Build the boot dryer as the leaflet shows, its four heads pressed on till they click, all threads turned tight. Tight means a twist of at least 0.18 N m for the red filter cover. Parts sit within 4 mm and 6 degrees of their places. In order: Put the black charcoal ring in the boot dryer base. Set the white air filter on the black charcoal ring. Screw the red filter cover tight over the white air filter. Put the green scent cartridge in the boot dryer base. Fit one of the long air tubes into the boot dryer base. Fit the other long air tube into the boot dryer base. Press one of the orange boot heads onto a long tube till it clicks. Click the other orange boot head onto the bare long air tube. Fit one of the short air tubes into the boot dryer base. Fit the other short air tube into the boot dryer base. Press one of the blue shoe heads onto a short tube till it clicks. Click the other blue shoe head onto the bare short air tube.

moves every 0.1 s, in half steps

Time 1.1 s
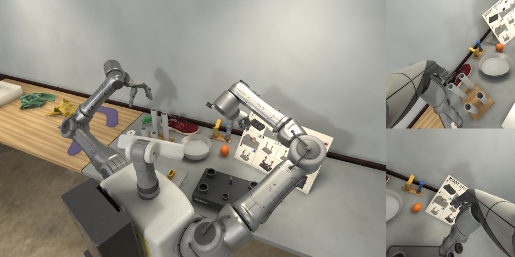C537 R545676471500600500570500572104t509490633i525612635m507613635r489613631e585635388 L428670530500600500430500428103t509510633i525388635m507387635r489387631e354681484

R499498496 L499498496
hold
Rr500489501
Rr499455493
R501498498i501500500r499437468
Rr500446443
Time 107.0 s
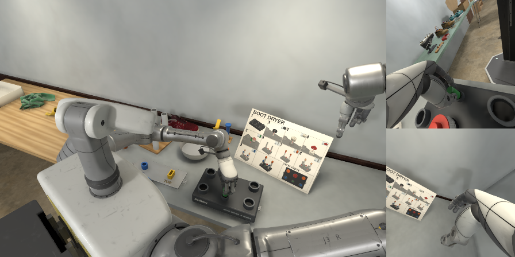C537 R619622407500600500574500567070t512508634i526593635m507594635r489543571e593595306 L533723427502600496463504593012t517462633i526434635m506433634r489453560e439670464

L500512498t499476490
L498514500t499476490
L496516501t499476490
L496522501t499476490
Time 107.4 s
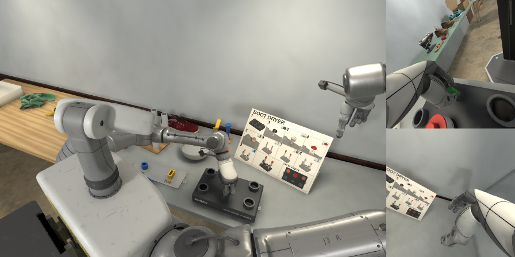C537 R619622407500600500574500567070t512508634i526593635m507594635r489543571e593595306 L533725427502600496463504593012t517462633i526434635m506433634r489453560e439671463

L498526500t499476490
L498524500t499476490
L498524500t499476490
L498522499t498476490
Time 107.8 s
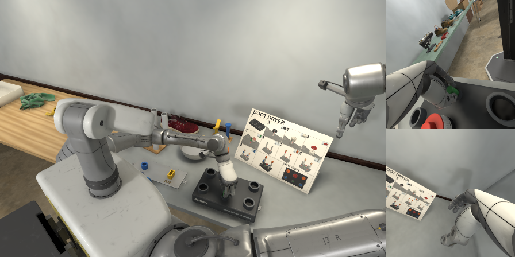C537 R619622407500600500574500567070t512508634i526593635m507594635r489543571e593595306 L533727427503600496463504593012t517462632i526434635m506433633r489453560e439673462

L496522501t502475490m500512496
L496522501t502475490
Lt502475490
Lt502475490
Lt502476490
L498516500t502476490
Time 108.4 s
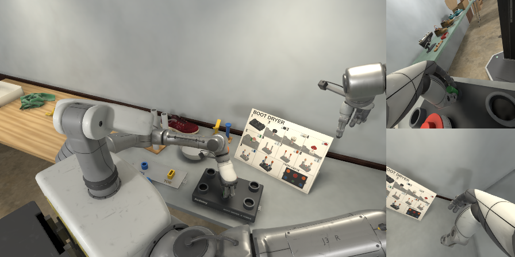C537 R619622407500600500574500567070t512508634i526593635m507594635r489543571e593595306 L533728427503600496463505593012t517462632i526434635m506432634r489453560e439673462

L498504500500500500500t502476490
L498498500t501486496i499507498m500507498
Lt500499500i500501500m500501500
Lt500501500i499500500m500500499
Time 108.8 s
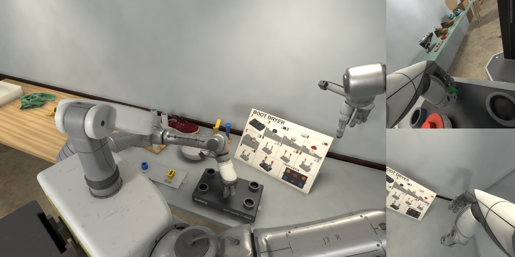C537 R619622407500600500574500567070t512508634i526593635m507594635r489543571e593595306 L533727427503600496463505593014t516463633i527433635m506431635r489453560e439673462

L498500500i499500500
Lt500501499i500499499m500500499
Lm500499500
Lt499504500i500496499m500496500
Lt498510501i499491500m500491501r500502505
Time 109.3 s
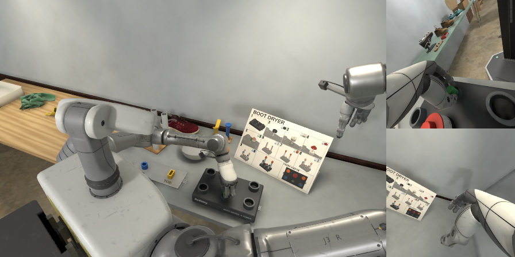C537 R619622407500600500574500567070t512508634i526593635m507594635r489543571e593595306 L533728427503600496464505593019t516465632i527430635m506429634r489453560e439673462

Li499490500m500491501r500503507
Lt499508501i499494501m500495501r500503507
Li500499501m500500501r500501506
L498498499
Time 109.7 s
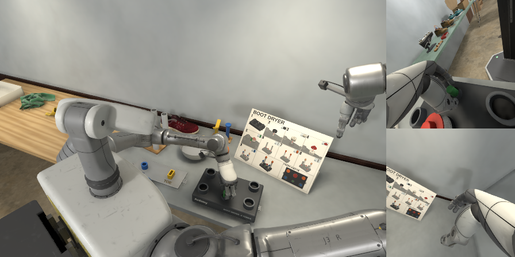C537 R619622407500600500574500567070t512508634i526593635m507594635r489543571e593595306 L533728427503600496463505593037t514475633i525421635m506421635r489456568e439673462

Lr500500503
Li500501500
hold
hold
L498480499500498500500
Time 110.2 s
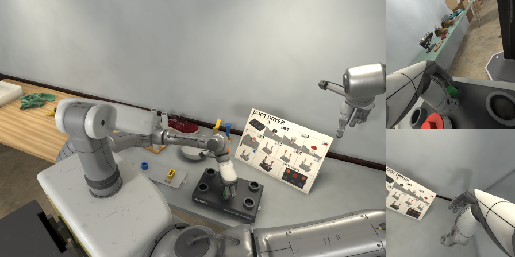C537 R619622407500600500574500567070t512508634i526593635m507594635r489543571e593595306 L533727427503600496463505593036t514475634i526423636m506422636r489456571e439673462

L496460501500496500500t500502501i500498500m500498500
L495452503500494500500t499506501i500494500m500495500
L492454508500492500500t499507500i500493500m500494500
L483456523500490500500
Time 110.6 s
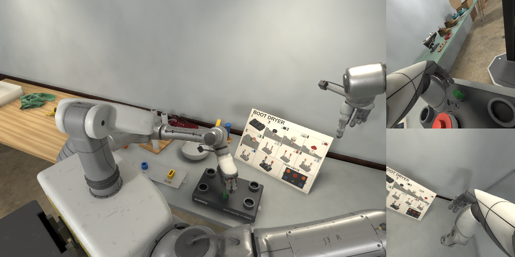C537 R619622407500600500574500567070t512508634i526593635m507594635r489543571e593595306 L532717428503600497459504591048t513481634i526417636m506417636r489456571e437669465

L475454539500488502500
L463454559500484502500e457466525
L454456571500482502500e445462526
L448460581500480502500
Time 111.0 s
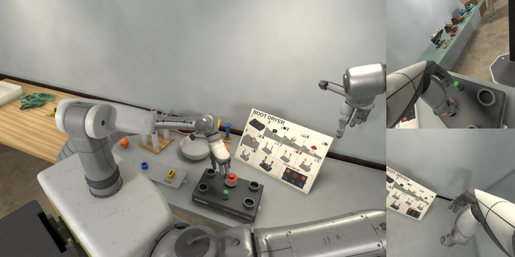C537 R619622407500600500574500567070t512508634i526593635m507594635r489543571e593595306 L524708442502600498447503585050t513483634i526416636m506416636r489456571e427662470

L445466584500480502500
L443472586502480501500
L443474586502480501500
L441478585502480501500
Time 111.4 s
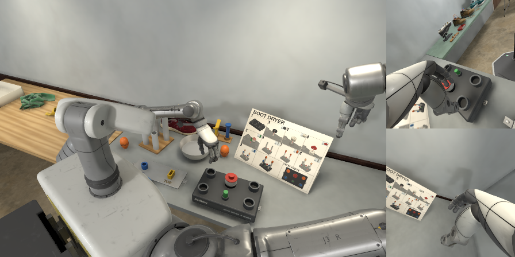C537 R619622407500600500574500567070t512508634i526593635m507594635r489543571e593595306 L512702461502600499435502576050t513483634i526416636m506416636r489456571e412656473

L436480584500478502500
L436482584500478502500
L436486584502480501500
L439488585502480501500e457472500
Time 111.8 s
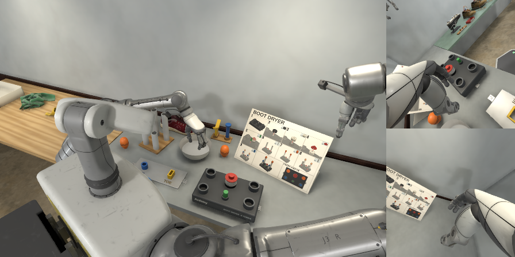C537 R619622407500600500574500567070t512508634i526593635m507594635r489543571e593595306 L498698480501600500424501564050t513483634i526416636m506416636r489456571e398650473

L438488583500480502500
L438486583500480502500
L439488585500478502500
L439490585502478501500
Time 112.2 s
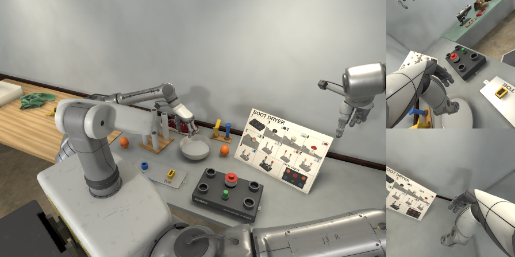C537 R619622407500600500574500567070t512508634i526593635m507594635r489543571e593595306 L485696499500600500414500551050t513483634i526416636m506416636r489456571e389645473

L439488585502480500500
L441488585500480500500
L443488586500478502500e500486502
L441488587502478501500e505484505
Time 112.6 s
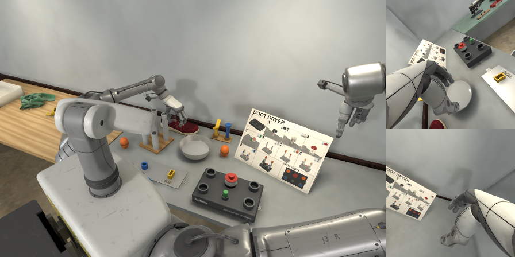C537 R619622407500600500574500567070t512508634i526593635m507594635r489543571e593595306 L472694519500600499407500537050t513483634i526416636m506416636r489456571e386642472

L443488586502480501500e511490503
L443490584502480501500e520494507
L446490581502480500500e527494510
L454492571502482500500
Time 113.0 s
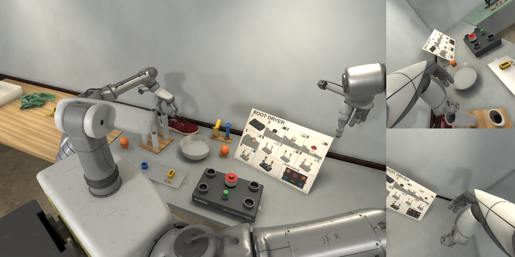C537 R619622407500600500574500567070t512508634i526593635m507594635r489543571e593595306 L459692538501600500403501522050t513483634i526416636m506416636r489456571e388640473

L463496559500484502500
L473500542500488502500
L482502525502492501500
L492500510
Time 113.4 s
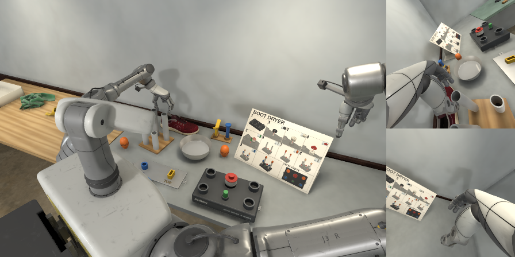C537 R619622407500600500574500567070t512508634i526593635m507594635r489543571e593595306 L454693547500600500401500514050t513483634i526416636m506416636r489456571e393639474

L498498500
hold
L501498496
hold
hold
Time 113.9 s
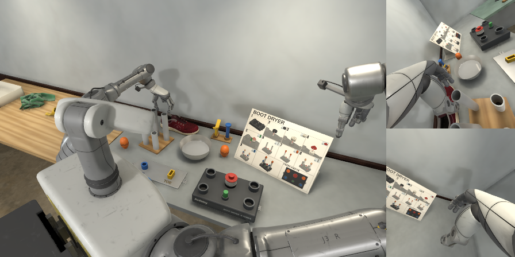C537 R619622407500600500574500567070t512508634i526593635m507594635r489543571e593595306 L454693547500600500401500515050t513483634i526416636m506416636r489456571e393639475

hold
hold
L500496494
hold
L500496494
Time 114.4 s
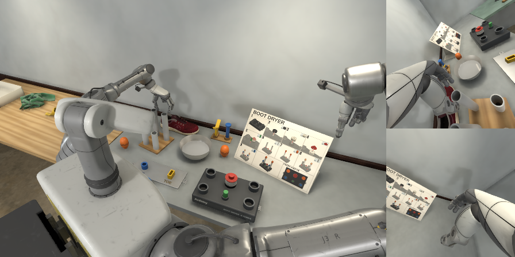C537 R619622407500600500574500567070t512508634i526593635m507594635r489543571e593595306 L454693546500600500401500515050t513483634i526416636m506416636r489456571e393639474

hold
hold
L500514500
L500530500t500498501i500502500m500502500
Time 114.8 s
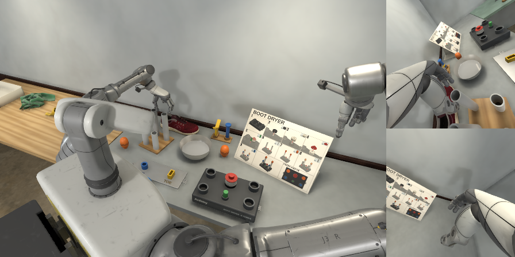C537 R619622407500600500574500567070t512508634i526593635m507594635r489543571e593595306 L454695547500600500401500515050t513483634i526416636m506416636r489456571e393640474

L500538500t501495501i500506500m500505500
L500536498t500499500i500502500m500502500
L499530496t501493499i500504499m500504499r500500499
L499520496t500498500i500502500m500502500r500500501
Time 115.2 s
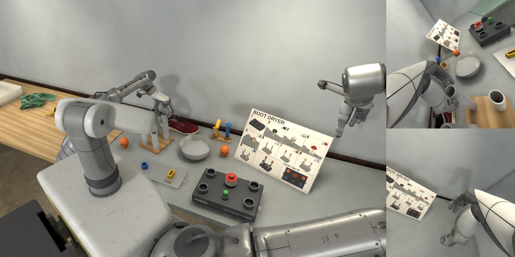C537 R619622407500600500574500567070t512508634i526593635m507594635r489543571e593595306 L454703547500600500401500515041t514478634i526420635m506421635r489456571e395644474

L499508496t500494499i500504499m500503499r500500499
Lt501487497i499508499m500507498r500500497
Lt500501500i500499500m501500500r500500501
Lt499503501i500501501r500500501
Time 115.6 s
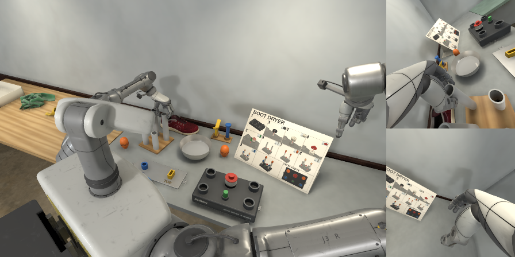C537 R619622407500600500574500567070t512508634i526593635m507594635r489543571e593595306 L454704547500600500401500515033t515473633i525424635m507423635r489457570e396645474

Lt499500500m500501500
Lt501488498i499506499m500506499r500500498
Lt502478494i499510497m499511497r500500497
Lt500502501i500501500m500499501r500500501
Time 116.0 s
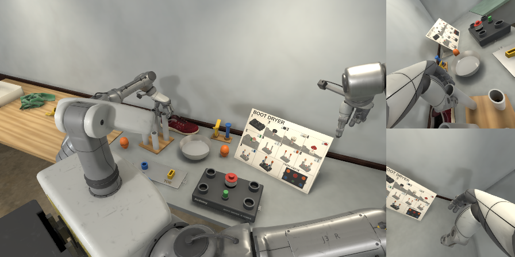C537 R619622407500600500574500567070t512508634i526593635m507594635r489543571e593595306 L454704547500600500401500515029t515471633i525427635m507425635r489456569e396645474

Lt500496499i500503499m500503499r500500501
Lt501487497i499507499m500507498r500499498
Lt502478494i499511498m500510497r500500497
Lt501479494i499510498r500500497
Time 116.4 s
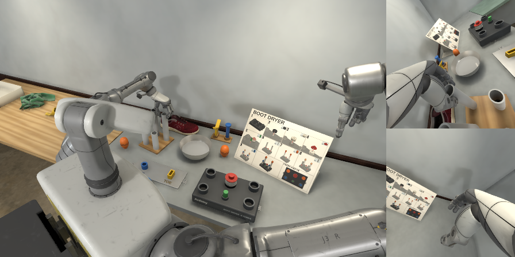C537 R619622407500600500574500567070t512508634i526593635m507594635r489543571e593595306 L454704547500600500401500515028t515471634i525428635m507425635r489456568e396645474

Lt501479494i499511497m500511496r500500497
Lt501479494
Lt501479494r500499497
Lt501479494r500499497
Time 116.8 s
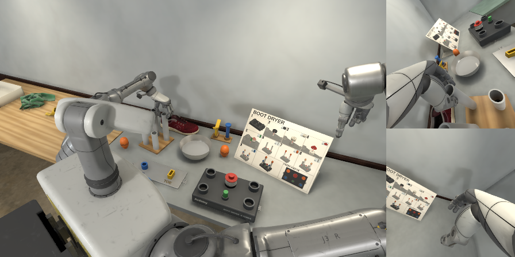C537 R619622407500600500574500567070t512508634i526593635m507594635r489543571e593595306 L454704547500600500401500515028t515471634i526428635m507425635r489455564e396645474

L499486496t502479494
L499466496t502479494m499511497r500499497
L500450494t502479494
L502444491t502479494r500499498
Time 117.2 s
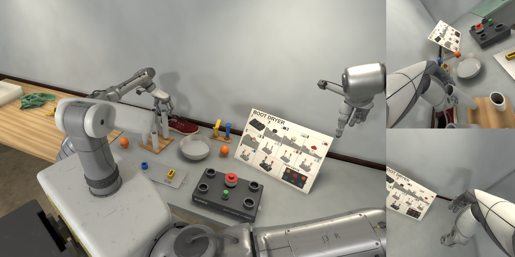C537 R619622407500600500574500567070t512508634i526593635m507594635r489543571e593595306 L454697547500600500401500515028t515471634i526428635m507425635r489454561e394642474

L510438481t502479493e490472502
L521434468t502479493m500511496e479468499
L531430451t502479493
L541430434t501479494
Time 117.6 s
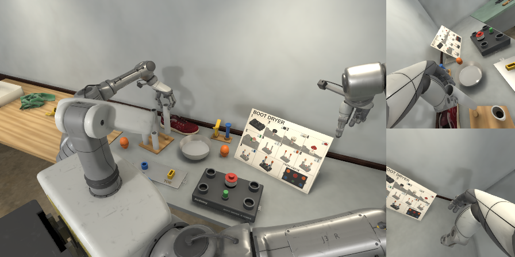C537 R619622407500600500574500567070t512508634i526593635m507594635r489543571e593595306 L460683539500600501401500514027t515471633i526428635m507425635r489454560e388635474

L549434424t501479494
L556442420t501479494
L560450417t502479494
L563460414t502479494
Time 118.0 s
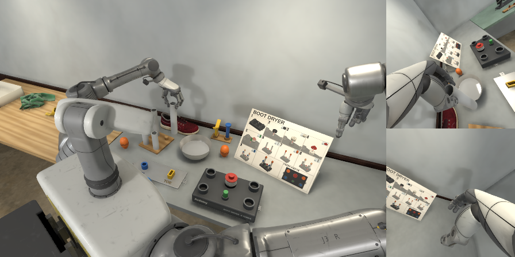C537 R619622407500600500574500567070t512508634i526593635m507594635r489543571e593595306 L472671522500600501401499514028t515471634i526428635m507425635r489454560e382631472

L565468412t502479494e509490504
L566478409t502479494e516494506
L566488409t502479494e520502507
L569498411t502479494e525512508
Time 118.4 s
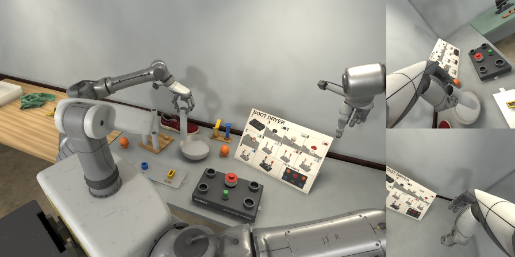C537 R619622407500600500574500567070t512508634i526593635m507594635r489543571e593595306 L487668503499600501401499514028t515471634i526428635m507425635r489454560e383629472

L569500411t502479494
L566504409t502479494
L566506409t502479494
L564510410t502479494
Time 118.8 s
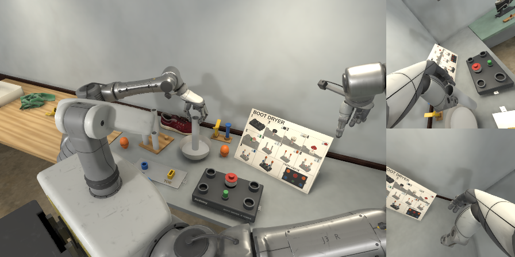C537 R619622407500600500574500567070t512508634i526593635m507594635r489543571e593595306 L502669484500600501401500514028t515471634i526428635m507425635r489454560e390632475

L562516410t502479494
L561524413t502479494
L553534421t502479494
L544538436t502479494
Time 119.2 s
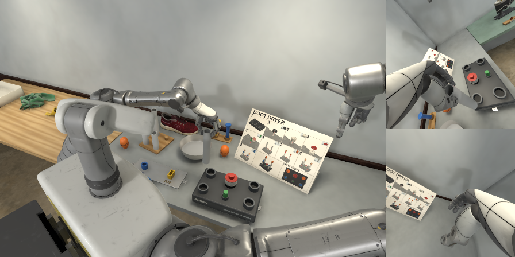C537 R619622407500600500574500567070t512508634i526593635m507594635r489543571e593595306 L514676466500600500401499514028t515471634i526428635m507425635r489454560e402639476

L532536453t502479494
L521530468t502479494
L510520481t502479494i498510498
L502508491t502479494
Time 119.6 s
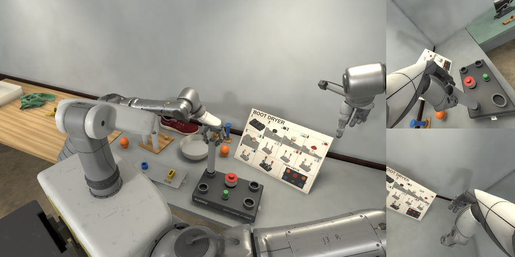C537 R619622407500600500574500567070t512508634i526593635m507594635r489543571e593595306 L519682460500600500401500514028t515471634i526428635m507425635r489454560e408645476

Lt502479494
Lt502479493
Lt502479494
Lt502479494
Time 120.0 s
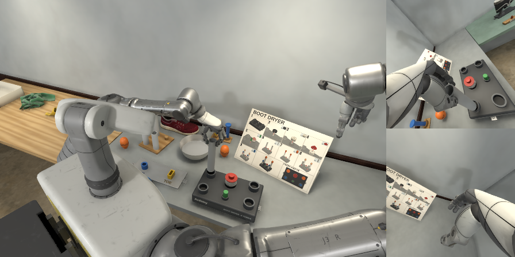C537 R619622407500600500574500567070t512508634i526593635m507594635r489543571e593595306 L519682460500600500401500515028t515471634i525428636m507425635r489454560e408645476

Lt502479494
Lt501479494
Lt501479494
L496498499t501479494
